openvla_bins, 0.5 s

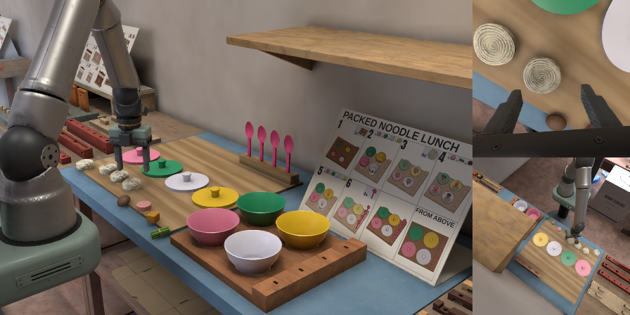R -297 27 1534, 1 94 35, 98 6 -19, 69. Base. Camera 650, -2 -93 -36

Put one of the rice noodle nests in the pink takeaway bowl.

120 134 138 128 128 128 161 128 128 128
